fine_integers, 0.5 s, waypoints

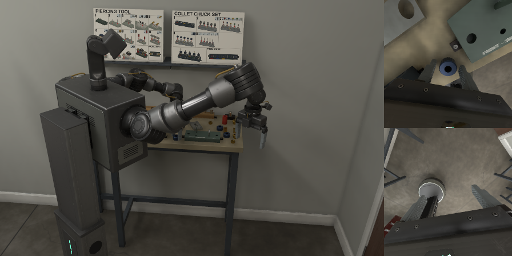R 453 -443 316, 0 0 -100, 0 -100 0, 110. L 645 180 21, 0 0 -100, -18 -98 0, 55. Base. Camera -645 -1126 1032, 65 60 -46, 68 -73 1
45298,-44303,31649,-31415,10,6,11000,64491,18017,2067,-31291,2790,26,5500,0,0,0

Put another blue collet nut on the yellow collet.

45271,-44275,31671,-31417,10,0,11000,64515,18096,1622,-31287,2777,-6,1500,-3,2,4
